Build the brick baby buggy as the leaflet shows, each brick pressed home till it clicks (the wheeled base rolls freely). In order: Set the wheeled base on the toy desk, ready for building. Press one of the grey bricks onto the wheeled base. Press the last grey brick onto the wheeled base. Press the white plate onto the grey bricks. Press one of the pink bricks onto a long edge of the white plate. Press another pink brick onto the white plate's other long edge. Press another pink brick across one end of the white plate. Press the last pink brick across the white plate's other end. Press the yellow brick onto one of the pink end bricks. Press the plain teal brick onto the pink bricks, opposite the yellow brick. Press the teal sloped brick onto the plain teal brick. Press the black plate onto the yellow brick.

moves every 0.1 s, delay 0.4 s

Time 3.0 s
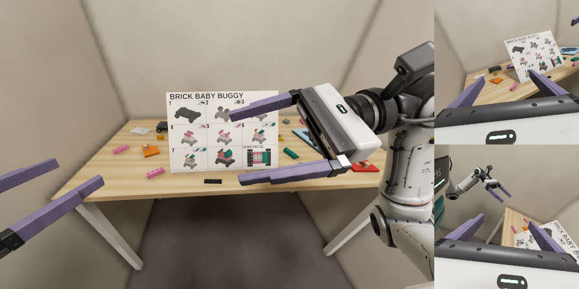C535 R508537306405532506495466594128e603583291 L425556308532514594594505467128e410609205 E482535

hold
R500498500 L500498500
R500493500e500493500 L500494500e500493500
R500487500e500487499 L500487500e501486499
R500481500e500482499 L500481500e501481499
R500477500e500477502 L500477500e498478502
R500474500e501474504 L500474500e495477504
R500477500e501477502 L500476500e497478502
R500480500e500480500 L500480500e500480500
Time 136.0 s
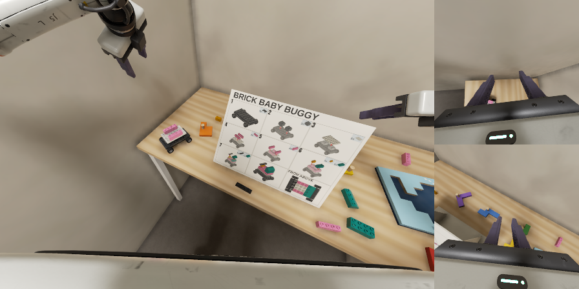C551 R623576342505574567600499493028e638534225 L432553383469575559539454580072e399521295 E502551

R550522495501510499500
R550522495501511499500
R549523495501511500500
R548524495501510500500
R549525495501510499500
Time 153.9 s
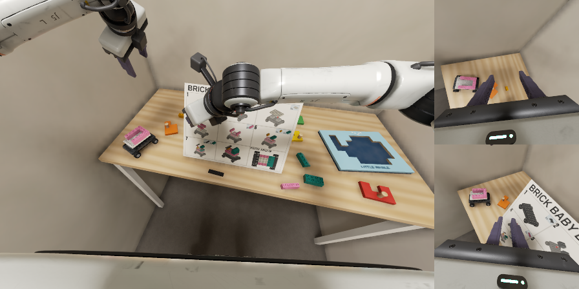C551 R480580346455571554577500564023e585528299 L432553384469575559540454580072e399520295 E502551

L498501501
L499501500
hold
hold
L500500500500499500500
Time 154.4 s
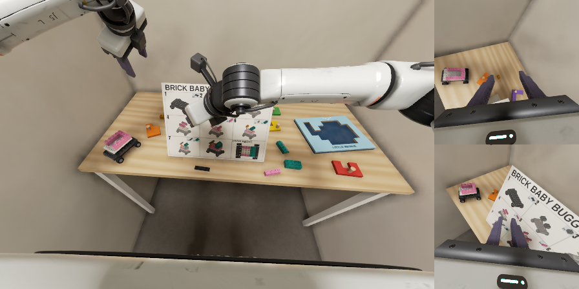C551 R480580346455571554577500564023e584528299 L432553383469575559540454579072e399520295 E502551

hold
hold
E503500
E521498
E550494
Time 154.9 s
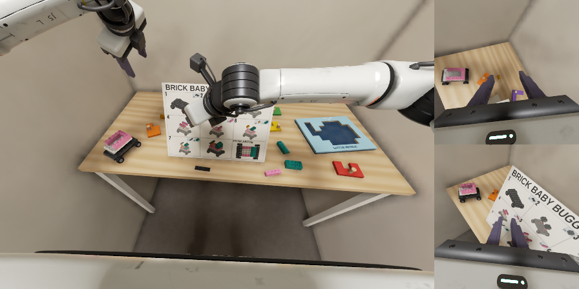C551 R480580346455571554577500564023e584528299 L432553383469575559539454580072e399521294 E502551

E577491
E587489
E575491
hold
hold
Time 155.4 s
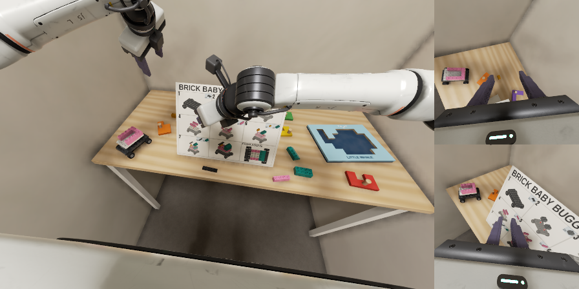C550 R494581347462571559584500554023e592528288 L451553390476575562549454574072e407521306 E509550

hold
hold
hold
hold
hold
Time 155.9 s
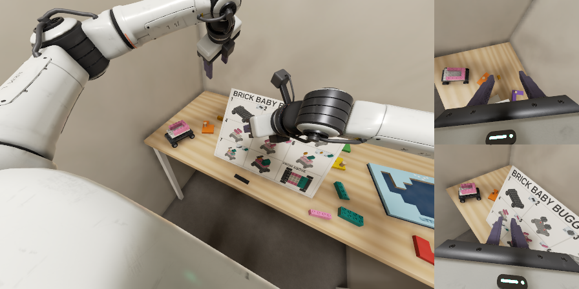C548 R528581343482571568597500526023e604529258 L500554397496575566569454556072e434521330 E527548

R511494495499498500500 L503502497501505501460
R523488490499496499500 L507504494502510502460
R534482486499495499500 L512506488503513502460
R540479483498495499500 L516509482503516503460
R543478482498495500500 L519513478503518503500
R543478482498494500500 L521514477503518503500
R543478482498495499500e518491462 L522514476504517503500
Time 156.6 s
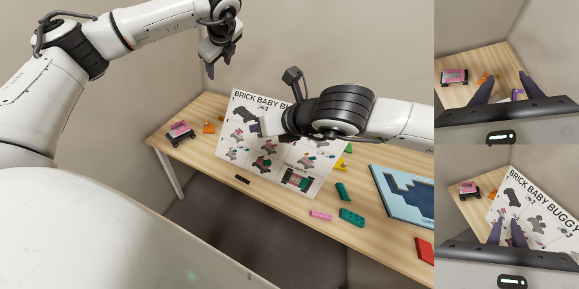C548 R534579341480572567596500529023e609528253 L503555396500574568574454550069e432522330 E527548

R543478482497495499500e515493464 L523515474503517503500
R543478482497495499500 L523515473503518503500
R541479483498494499500 L524515473503518503500
R534483486498495499500 L524516472503517503500
R524488490498496499500 L524516471503517503500e501505501
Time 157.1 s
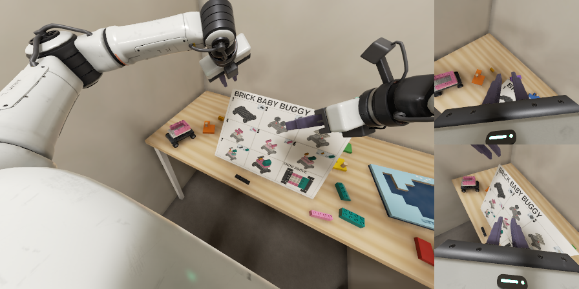C548 R557567331475574563593500538023e622524232 L513561384518569570588457520029e427526330 E527548

R512494495 L524516471503518503500e501504501
L524516471503518502500e502506501
R501501500 L524517470503518502500e504507501
L524517470503518503500e508506501
Re500499500 L524516470504517503500e509505501
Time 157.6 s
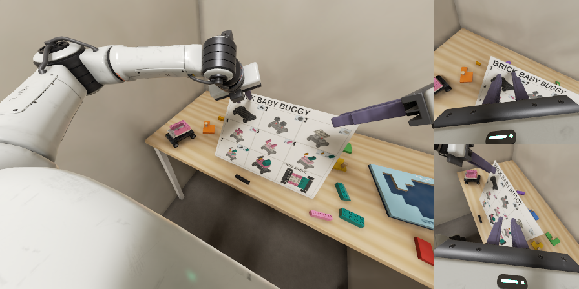C548 R577556323470576557588500547023e627524218 L526570369537567565592462487029e427530330 E527548

L524516469504517503500
L524517469503518503500
L524519469503518503500
L524517469503518503500
L523517469503518503500e514502502
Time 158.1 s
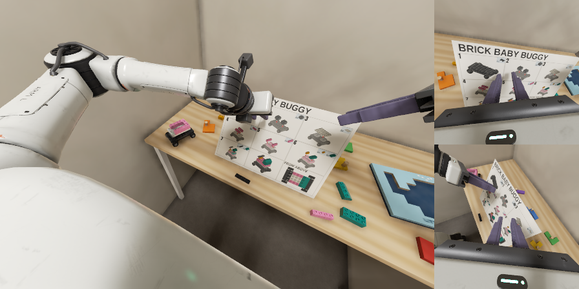C548 R578555322470577556588500547023e627523218 L540578353553565554584469455029e430532331 E527548

Re500500500 L523517470504517503500e517502501
L523517469504517503500e519505501
L523518468503518503500e520505500
L523518469503518502500e519503500
L522518469503518502500
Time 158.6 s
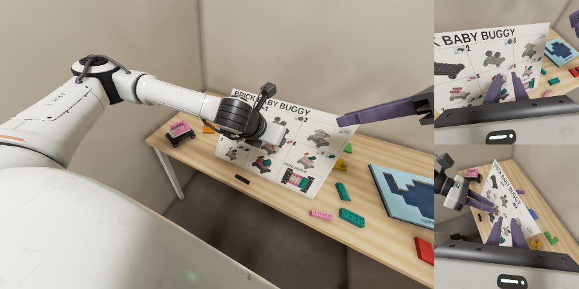C548 R578556322470577557588500547023e627523217 L553589335565566538565478427029e438536332 E527548

L521517470503517503500
L521517470503517503500
L521519470503518503500e527499496
L521518471504518503500e528496495
L520518472504517503500e531494493
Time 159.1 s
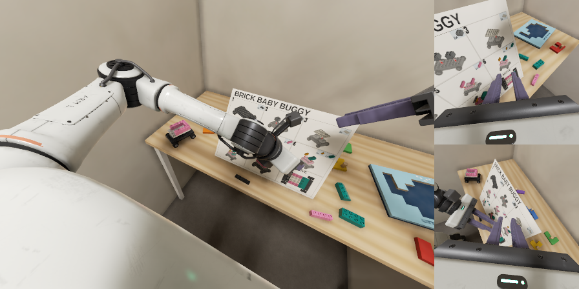C548 R578556322470577557588500547023e627523217 L566599318571567519538486408029e449539332 E527548

L519519472503517503500
L518519474503517503500
L516518478503516503500
L513517481503515503500
L509513488503512502500e521492490
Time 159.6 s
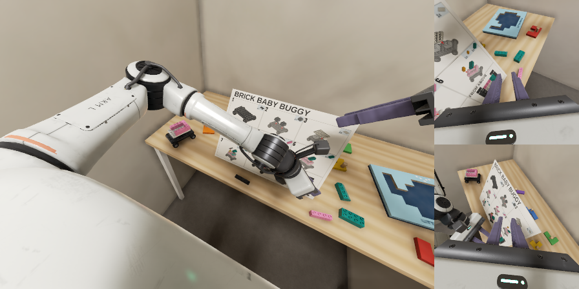C548 R578556323470577557588500547023e627524217 L577609302570571500506495400029e465538330 E527548

L506509494502508501500e514495493
Le505496497
L500501499
hold
hold
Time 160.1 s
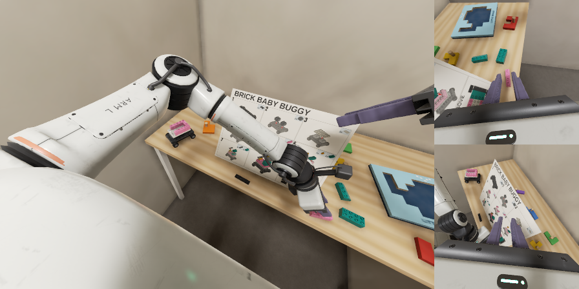C548 R578556323470577557588500547023e627523218 L585618290564575485478500403029e479534324 E527548

L505512499
L509523499
L509524498
L507518499
L505511499
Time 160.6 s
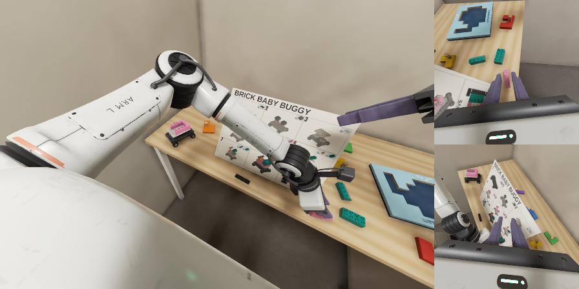C548 R578555323470577557588500547023e627523218 L586619290563576484475500403029e481532323 E527548

L503506499
L501503500
hold
hold
L500500500500500500471
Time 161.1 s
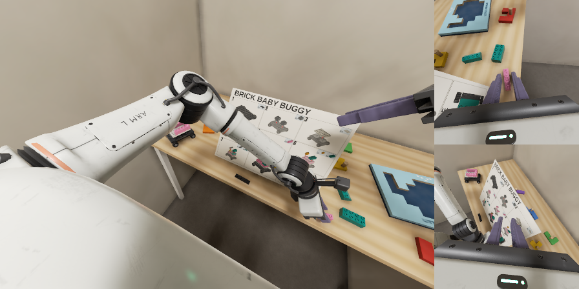C548 R578555322470577557588500547023e627523218 L590629289563576483475500403029e486541321 E527548

hold
hold
hold
hold
hold
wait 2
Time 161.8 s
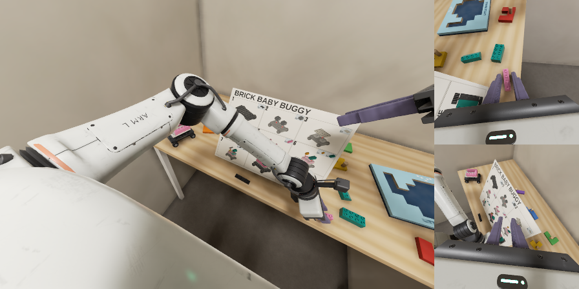C548 R578555322470577557588500547023e627523218 L591630289563576484475500403024e486541320 E527548

L500492501500498500500
L497484503499496500500
L490483508499491500500
L482485513500486500500
L476486519500483500500
L471488522500482500500
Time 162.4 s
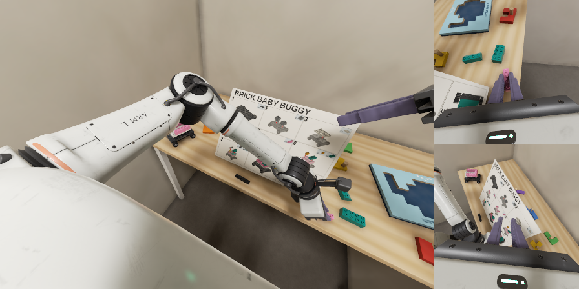C548 R578555322470577557588500547023e627523218 L590627289564576485477500403015e486541321 E527548

L468489524500482500500e468504512
L466490525500482500500e469502510
L464492525500482500500e470503508
L463493526500482500500e472502506
L462493527500482500500e472500505
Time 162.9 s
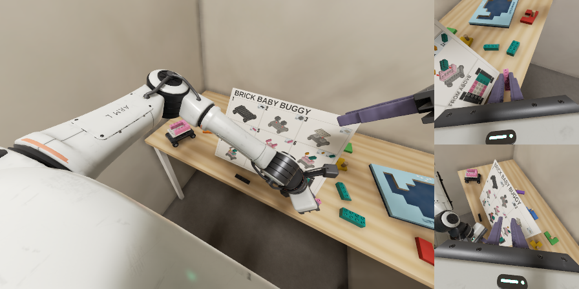C548 R578555322470577557588500547023e627523217 L578620298566575503505500400015e473542327 E527548

L461494527500482501500e472500504
L461494527500482501500e472500503
L460494527500482501500e472498502
L459494527500481500500e472497501
L459494527500481500500
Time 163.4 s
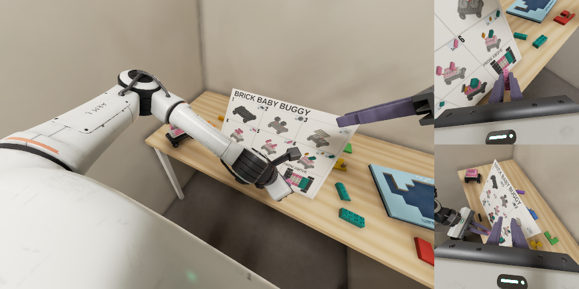C548 R578556322470577557588500547023e627523217 L557615313561575525539499408015e455543331 E527548

L459496527500482501500
L459496527500482501500
L458495527500482501500e475497496
L458495527500482500500e476494495
L458495526500482500500e475496494
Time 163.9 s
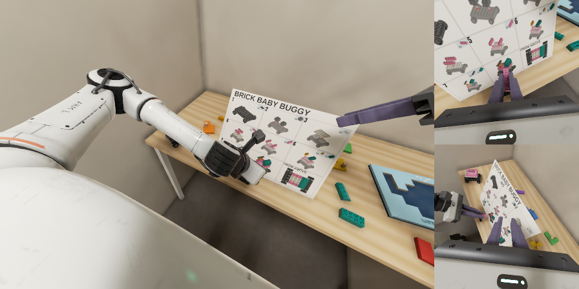C548 R578556322470577557588500547023e627524217 L535612328549575544568499427015e439543332 E527548

L457496526500481501500e476497494
L457496526500481501500e479497493
L457495526501482501500e477497492
L457496526500482500500e479495491
L458496525500482500500
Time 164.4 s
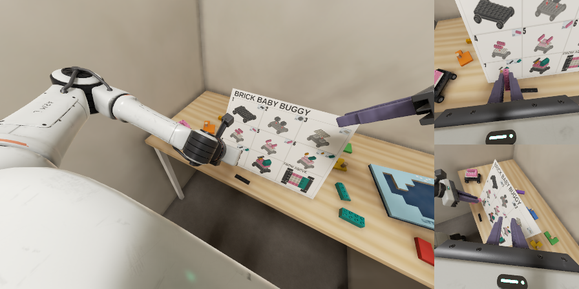C548 R578556322470577557588500547023e627523217 L511609343530576558589499454015e424541330 E527548

L458496525500482501500
L458497524500481501500
L459497524500481500500
L460497523500482500500e486497492
L460498523501482500500e488496493
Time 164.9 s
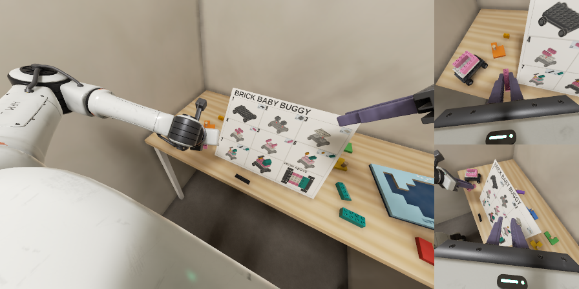C548 R578555322470577557588500547023e627523217 L488606357508576565599499488015e411538325 E527548

L461499522501482500500e493496495
L462500520500482501500e494500496
L463500519500482501500e495500497
L468502517500483500500
L473502514500485500500
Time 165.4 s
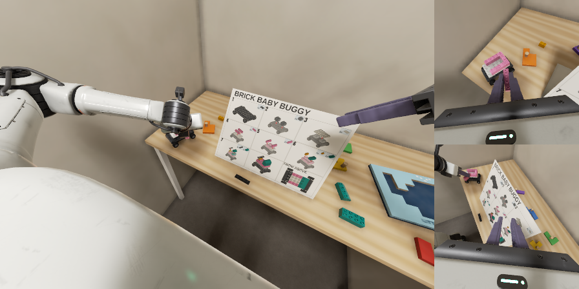C548 R578556322470577557588500547023e627523218 L465606370486576564597499523015e402538320 E527548

L480504510500487500500
L486505507501490500500
L492505504500493501500
L496505501500495501500
L499503500
